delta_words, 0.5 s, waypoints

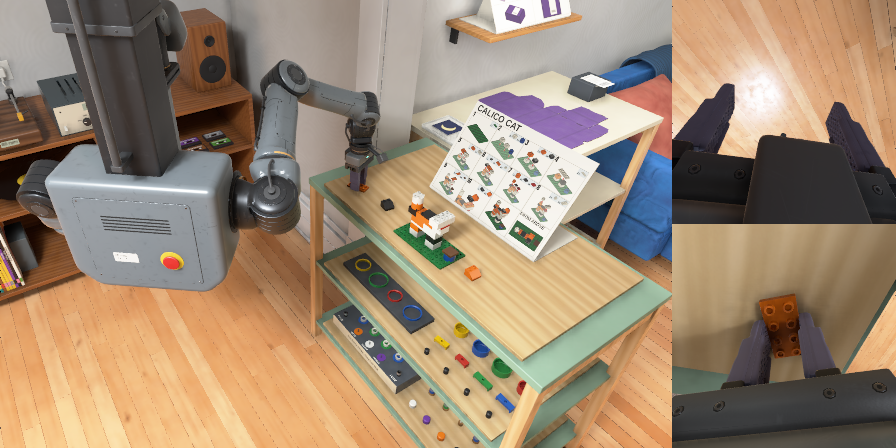R 94 949 1394, 0 100 0, -54 0 -84, 31. L -494 1153 1428, 0 100 0, 100 0 -8, 94. Base. Camera 1755, 2 62 78, 100 -2 0

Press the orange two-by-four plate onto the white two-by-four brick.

R right 19 up 85 near 28 ccw 6 close 12 L right 0
